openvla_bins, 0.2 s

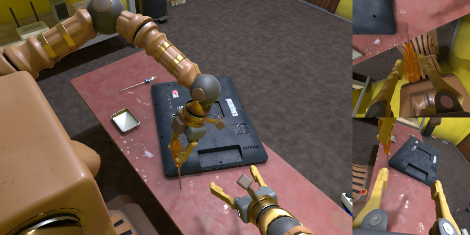R 148 160 701, -28 -30 91, 92 -34 17, 100. L 4 93 760, -30 75 59, 45 66 -61, 31. Camera 846, -1 -68 -74

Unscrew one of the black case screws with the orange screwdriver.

128 128 128 128 128 128 255 129 128 128 129 131 125 56
